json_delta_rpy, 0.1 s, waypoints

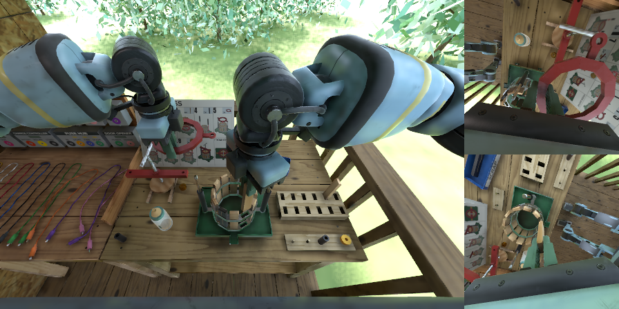R 389 -35 283, -1 1 -100, -87 -50 0, 9. L 502 154 274, 0 -1 -100, 100 0 0, 17. Base. Head 0 48. Camera 208 0 588, 67 0 -75, 0 -100 0

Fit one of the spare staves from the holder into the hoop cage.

{"right": {"position": {"x": -0.2, "y": 0.2, "z": -15.0}, "rotation": {"roll": 0.4, "pitch": 0.1, "yaw": 0.3}, "grip": 0.00}, "left": {"position": {"x": 0.2, "y": 0.6, "z": 0.1}, "rotation": {"roll": 0.6, "pitch": 0.1, "yaw": 0.0}, "grip": 0.00}, "base": {"forward": -0.3, "left": -0.3, "turn_left": 0.0}, "head": {"pan": -0.4, "tilt": 0.0}}
